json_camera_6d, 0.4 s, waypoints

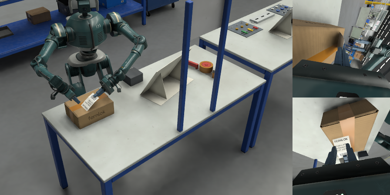R -433 17 2103, 41 51 75, -59 -48 65, 30. L -326 -9 2179, -73 65 -21, -31 -59 -75, 0. Base. Camera 1468, -1 -80 -60
{"right": {"position": [-0.433, 0.017, 2.103], "rotation": [-0.695, 0.712, -0.102, -0.589, -0.482, 0.649], "gripper": 0.030}, "left": {"position": [-0.326, -0.009, 2.179], "rotation": [0.611, 0.477, -0.631, -0.314, -0.586, -0.747], "gripper": 0.000}, "base": [0.000, 0.000, 0.000]}

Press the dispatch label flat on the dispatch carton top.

{"right": {"position": [-0.421, 0.025, 2.110], "rotation": [-0.690, 0.716, -0.107, -0.596, -0.478, 0.645], "gripper": 0.030}, "left": {"position": [-0.318, 0.009, 2.201], "rotation": [0.613, 0.480, -0.628, -0.443, -0.450, -0.775], "gripper": 0.001}, "base": [0.000, 0.000, 0.000]}
